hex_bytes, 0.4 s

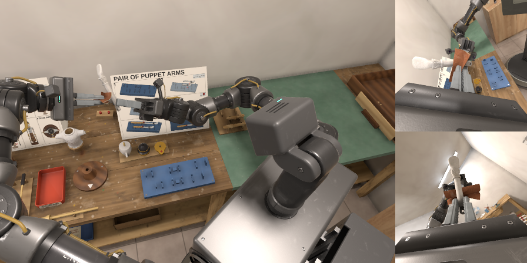R -205 594 550, -81 -50 -31, -58 57 58, 14. L -252 567 532, 81 42 41, -1 70 -72, 2. Base. Camera 1047, 4 80 60, 100 -5 0

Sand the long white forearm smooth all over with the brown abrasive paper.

800800800800800800FFF7FE7FA7F480B818801F39800800800
